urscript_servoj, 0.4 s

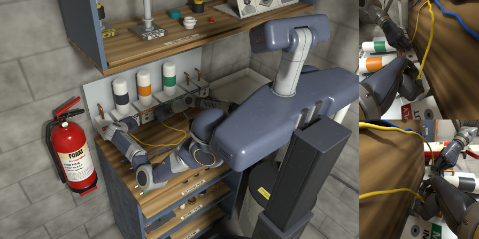R joints 2 45 -42 46 62 -32 -102, 681 36 61, 73 3 -68, -4 100 0, 1, tips 19 34 106, 20 55 108, 6 45 62, -10 43 56, -22 42 51. L joints 32 44 -39 49 78 -55 -130, 681 220 72, 73 -1 -69, 2 100 0, 3, tips 16 -34 106, 18 -57 108, 6 -46 62, -10 -44 56, -22 -42 51. Torso joints 717. Base. Camera -330 622 1040, 62 -45 -65, -58 -82 1
servoj([0.0277, 0.7803, -0.7326, 0.7989, 1.0805, -0.5646, -1.7762]) # right
rq_move(251) # right
set_thumb([0.019, 0.034, 0.106]) # right
set_index([0.020, 0.055, 0.108]) # right
set_middle([0.006, 0.045, 0.062]) # right
set_ring([-0.010, 0.043, 0.056]) # right
set_little([-0.022, 0.042, 0.051]) # right
servoj([0.5607, 0.7638, -0.6868, 0.8524, 1.3624, -0.9616, -2.2708]) # left
rq_move(248) # left
set_thumb([0.016, -0.034, 0.106]) # left
set_index([0.018, -0.057, 0.108]) # left
set_middle([0.006, -0.046, 0.062]) # left
set_ring([-0.010, -0.044, 0.056]) # left
set_little([-0.022, -0.042, 0.051]) # left
set_torso([0.717])
set_base([0.000, 0.000, 0.0000])

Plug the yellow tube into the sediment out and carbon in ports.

servoj([0.0206, 0.8021, -0.7289, 0.7952, 1.0730, -0.5729, -1.7580]) # right
rq_move(255) # right
set_thumb([0.020, 0.047, 0.099]) # right
set_index([0.021, 0.043, 0.100]) # right
servoj([0.5557, 0.7701, -0.6849, 0.8438, 1.3666, -0.9598, -2.2746]) # left
rq_move(255) # left
set_thumb([0.016, -0.046, 0.100]) # left
set_index([0.021, -0.044, 0.100]) # left
set_middle([0.006, -0.046, 0.063]) # left
set_little([-0.021, -0.042, 0.051]) # left
set_base([0.000, 0.000, -0.0001])
